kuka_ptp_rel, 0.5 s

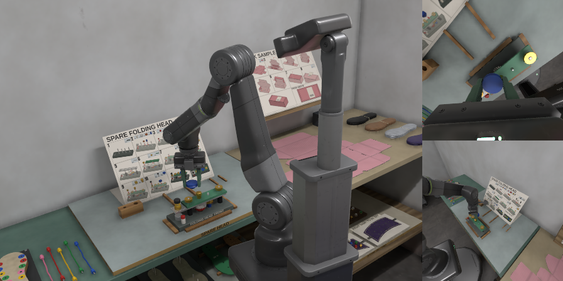R joints -30 25 102 0 52 56, 435 144 948, 0 1 -100, -43 -90 0, 42. Torso joints 440. Base. Camera -876 551 1699, 86 -33 -39, -38 -92 -7

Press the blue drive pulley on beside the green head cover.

PTP_REL {A1 5.73, A2 -1.11, A3 5.47, A4 0.08, A5 -4.32, A6 -2.95}
GRIP(32.4)
